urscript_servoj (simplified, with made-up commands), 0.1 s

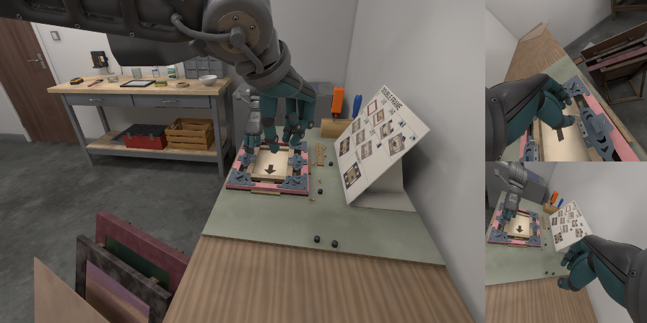R joints 61 105 -71 121 120 -51 -50, 381 -400 1193, 0 0 -100, 58 82 0, 25, tips 15 27 125, 24 67 126, 6 67 125, -10 40 66. L joints 39 44 -90 122 48 -49 -11, 243 23 945, -4 7 -100, 0 100 7, 21, tips 15 -29 124, 24 -65 125, 6 -65 125, -10 -40 66. Torso joints 548. Base. Camera 402 -797 1392, -20 83 -52, 98 20 -5
right: servoj([1.0599, 1.8340, -1.2355, 2.1203, 2.0902, -0.8908, -0.8712])
right: rq_move(188)
right: set_thumb([0.015, 0.027, 0.125])
right: set_index([0.024, 0.067, 0.126])
right: set_middle([0.006, 0.067, 0.125])
right: set_ring([-0.010, 0.040, 0.066])
left: servoj([0.6801, 0.7689, -1.5642, 2.1348, 0.8354, -0.8518, -0.1840])
left: rq_move(199)
left: set_thumb([0.015, -0.029, 0.124])
left: set_index([0.024, -0.065, 0.125])
left: set_middle([0.006, -0.065, 0.125])
left: set_ring([-0.010, -0.040, 0.066])
set_torso([0.548])
set_base([0.000, 0.000, 0.0000])

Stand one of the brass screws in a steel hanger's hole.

right: set_thumb([0.015, 0.026, 0.125])
left: servoj([0.6802, 0.7682, -1.5643, 2.1339, 0.8356, -0.8515, -0.1848])
left: rq_move(189)
left: set_thumb([0.015, -0.025, 0.125])
left: set_index([0.023, -0.071, 0.127])
left: set_middle([0.006, -0.062, 0.123])
left: set_ring([-0.010, -0.040, 0.065])
set_base([0.000, 0.000, 0.0001])
